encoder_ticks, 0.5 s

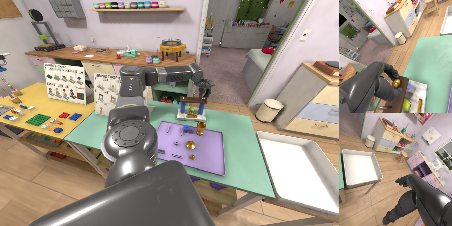R joints 97 50 -63 113 -106 100 -124, 457 -209 381, 0 0 -100, 100 0 0, 96, tips 15 -12 123, 21 106 124, 4 106 125, -13 107 122, -28 104 102. L joints 87 82 -91 86 77 -50 22, 484 559 165, -1 0 -100, -97 -24 1, 28, tips 15 -25 125, 24 -68 125, 6 -68 125, -9 -39 63, -21 -39 58. Torso joints 334. Base. Head 66 42. Camera 33 78 612, 29 67 -68, 91 -41 -1
3156,2621,1337,3331,837,3185,642,96,15,-12,123,21,106,124,4,106,125,-13,107,122,-28,104,102,3034,2984,1010,3021,2920,1481,2302,28,15,-25,125,24,-68,125,6,-68,125,-9,-39,63,-21,-39,58,334,0,0,2048,2796,2529

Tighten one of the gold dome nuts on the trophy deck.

3157,2619,1337,3330,838,3186,642,96,15,-12,123,21,106,124,4,106,125,-13,107,122,-28,104,102,3064,2857,978,3034,2644,1108,3067,29,15,-25,125,24,-68,125,6,-68,125,-10,-40,66,-21,-39,59,334,0,0,2048,2795,2529
